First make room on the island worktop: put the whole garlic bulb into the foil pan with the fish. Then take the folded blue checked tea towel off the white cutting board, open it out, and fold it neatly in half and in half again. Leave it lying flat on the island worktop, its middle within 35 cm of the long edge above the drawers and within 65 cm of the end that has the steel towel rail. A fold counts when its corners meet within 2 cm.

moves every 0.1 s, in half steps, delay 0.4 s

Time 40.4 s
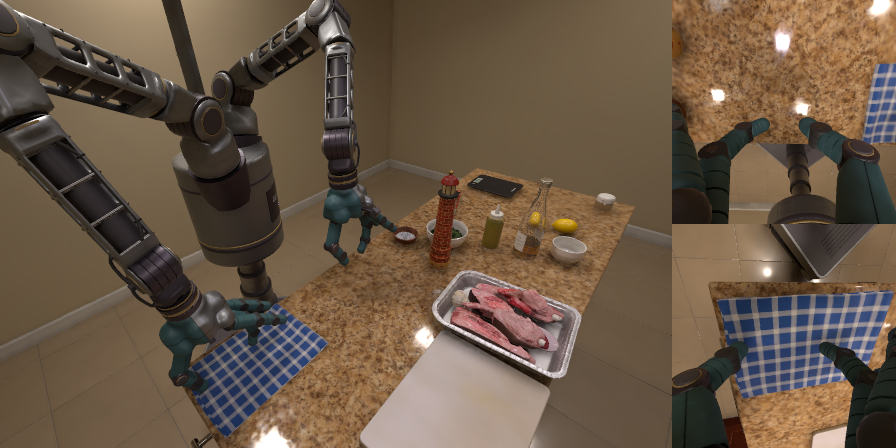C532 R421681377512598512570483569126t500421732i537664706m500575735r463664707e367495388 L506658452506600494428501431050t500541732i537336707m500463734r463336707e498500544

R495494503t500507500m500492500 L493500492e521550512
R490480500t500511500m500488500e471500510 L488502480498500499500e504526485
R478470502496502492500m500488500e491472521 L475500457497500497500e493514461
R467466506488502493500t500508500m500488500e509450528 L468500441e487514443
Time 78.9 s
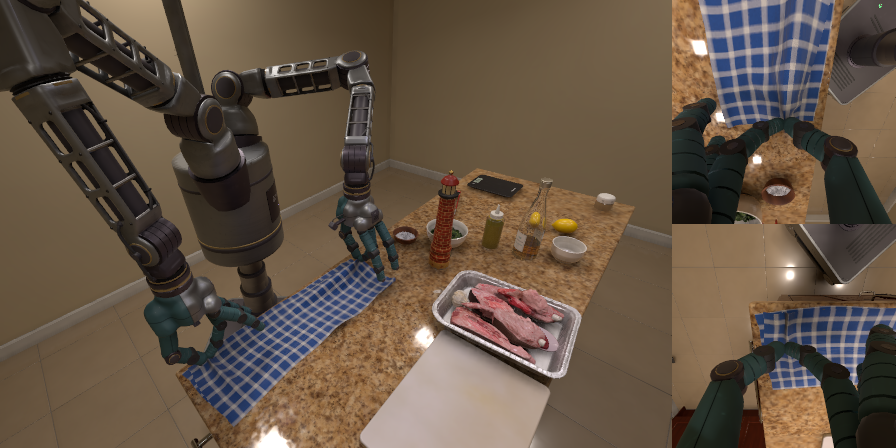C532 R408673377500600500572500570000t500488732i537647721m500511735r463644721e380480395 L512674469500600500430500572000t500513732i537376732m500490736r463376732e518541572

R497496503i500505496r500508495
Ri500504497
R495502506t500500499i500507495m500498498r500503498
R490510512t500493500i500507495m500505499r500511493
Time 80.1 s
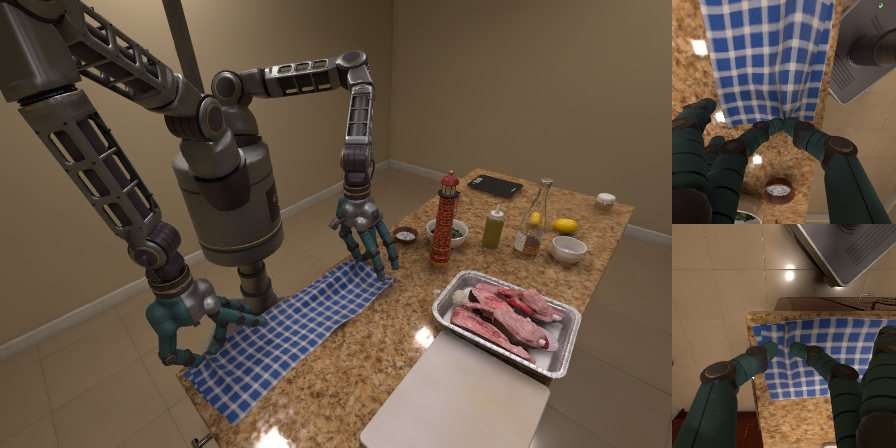C532 R405679382500600500572500570020t500474732i537657713m500523735r463657713e383483392 L513673469500600500430500572000t500513732i537376732m500490736r463376732e518541572

R497508503t500500501
R499502504498500499500t500502500i500505496m500496499r500502498
Rt500504499i500501499m500492497r500493506
Rt500505498i500495504m500491497r500490508
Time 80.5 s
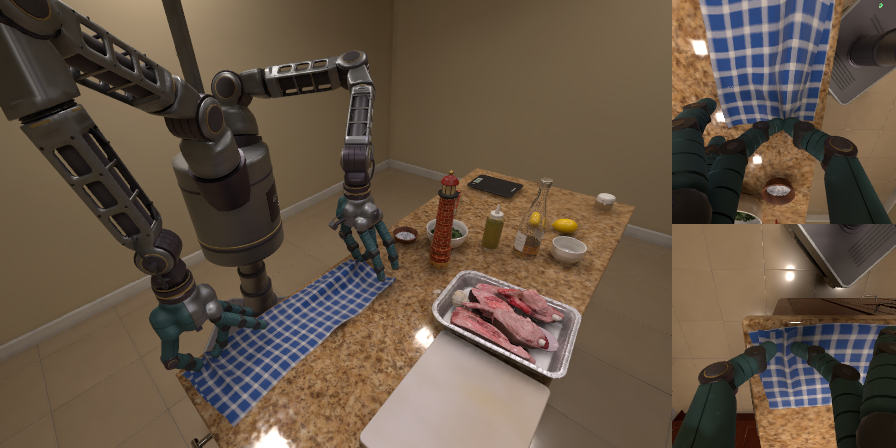C532 R405684383500600500572500570023t500473732i537658712m500524735r463660711e381488389 L513673469500600500430500572000t500513732i537376732m500490736r463376732e518541572

Rt500503499i500490507m500495498r500490508
Rt500504499i500495504m500496499r500490508
Rt500508498m500488496r500490507
Rt500514495i500502499m500480492r500489507
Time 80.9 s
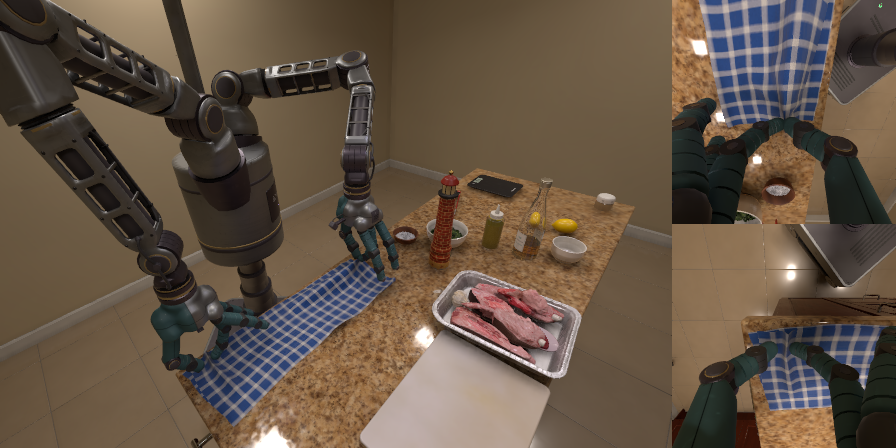C532 R405685382500600499572501570017t500475731i537658712m500520734r463662709e379490388 L513673469500600500430500572000t500513732i537376732m500490736r463376732e518541572

Rt500513495i500498501m500482492r500489507
Rt500511496i500495503m500487494r500489506
Ri500495503r500489506
Ri500493505m500486494r500491505
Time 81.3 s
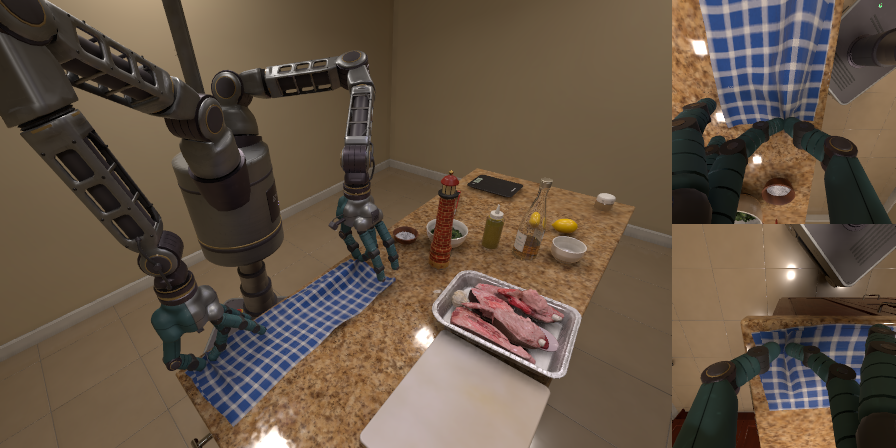C532 R405685382500600499572501570004t500480730i537647721m500513731r463648719e379490388 L513673469500600500430500572000t500513732i537376732m500490736r463376732e518541572

Ri500492505r500491504
Rt500511496i500495503r500493503
Ri500501499
Ri500499500m500485494r500498501
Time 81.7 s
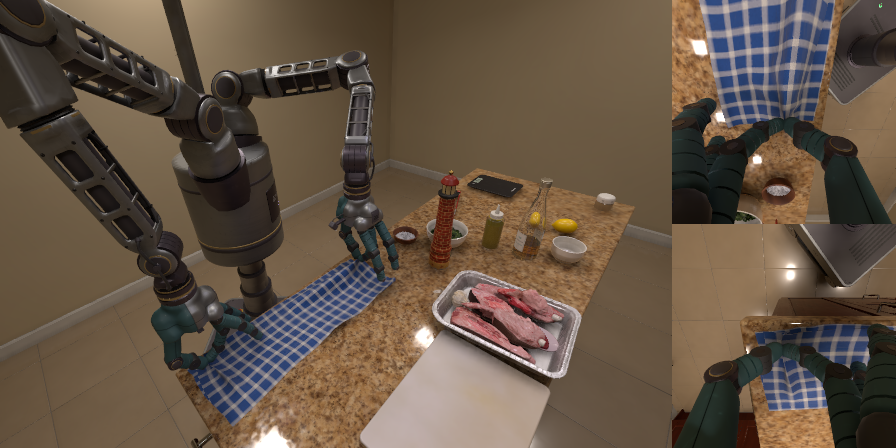C532 R405685383500600500572500570000t500485729i537643723m500507729r463634727e379490388 L513673469500600500430500572000t500513732i537376732m500490736r463376732e518541572

R499492502t500511496
R501482498i500496502
R507464495t500512496i500495502m500484493
R511450493t500512495i500495502
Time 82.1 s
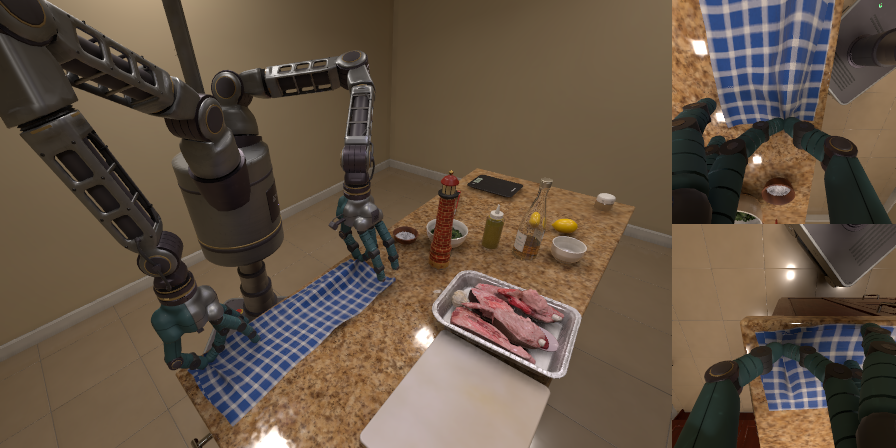C532 R405685383500600500572500570000t500485729i537637727m500507730r463625732e379490388 L513673469500600500430500572000t500513732i537376732m500490736r463376732e518541572

R509452492t500495502i500505497m500508504r500510495
R507464495t500500502i500533477m500503504r500540474
R501480498r500538475
Rm500498501
